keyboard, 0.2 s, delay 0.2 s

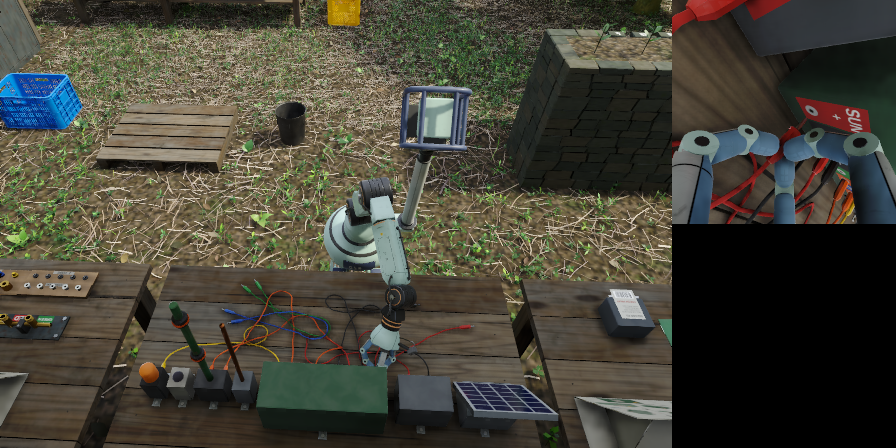R 117 1318 591, -30 76 -58, -83 -51 -24, 8, tips 0 -14 133, 7 5 130, -12 7 133. Base. Camera 1359, 0 74 67, 100 0 0

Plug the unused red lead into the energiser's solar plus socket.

> s2 q2 x8
